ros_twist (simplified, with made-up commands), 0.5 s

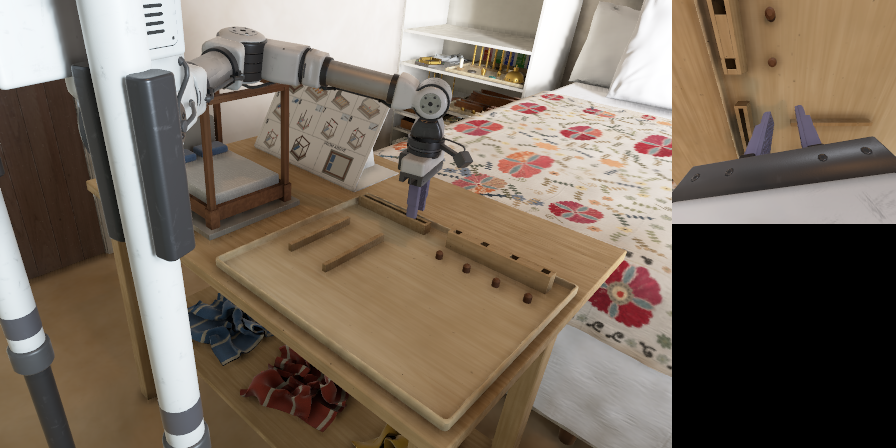R 706 -230 107, 0 0 -100, -100 3 0, 31. Base. Camera -175 -510 571, 77 40 -49, 49 -87 5

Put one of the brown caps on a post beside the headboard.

twist: {linear: {x: 0.008, y: -0.106, z: -0.079}, angular: {x: 0.00, y: 0.00, z: -0.39}}
gripper: {position: 0.031}
cmd_vel: {linear: {x: 0.000, y: 0.000}, angular: {z: 0.000}}
